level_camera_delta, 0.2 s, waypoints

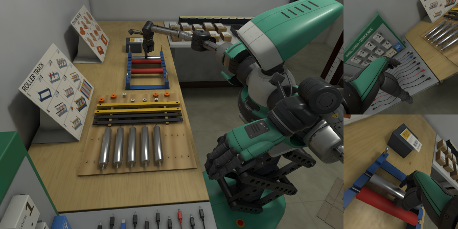R -142 656 1438, 2 98 -18, -10 18 98, 22, tips 15 22 124, 15 73 126, 6 44 70, -10 40 61, -21 40 56. L 160 408 342, 0 100 0, 99 0 11, 96, tips 15 12 123, 21 -106 124, 4 -106 125, -13 -107 122, -28 -104 102. Base. Camera 710, 3 62 78, 100 -4 0

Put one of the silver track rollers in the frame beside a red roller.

R500500500500500500502t500498500i500500500m500500502r500498502l500499504 L500500500 B500500500
